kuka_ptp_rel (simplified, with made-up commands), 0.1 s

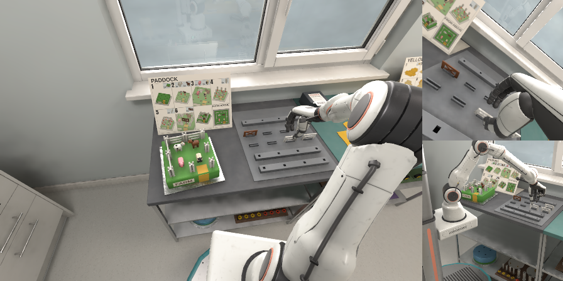R joints 22 28 99 38 35 -85, 693 -153 82, 0 -1 -100, 96 29 0, 33, tips 21 39 177, 34 93 178, 9 94 178, -14 57 94, -30 55 85. Torso joints 501. Base. Camera 19 167 744, 64 9 -76, 14 -99 0

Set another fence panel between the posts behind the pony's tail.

PTP_REL {A1 0.29, A2 1.23, A3 -0.58, A4 1.11, A5 0.51, A6 -1.78}
GRIP(24.1)
SET_thumb({thumb_x 0.0, thumb_y 1.0, thumb_z 0.0})
SET_index({index_x 0.0, index_y -1.0, index_z 0.0})
SET_middle({middle_x 0.0, middle_y -1.0, middle_z 0.0})
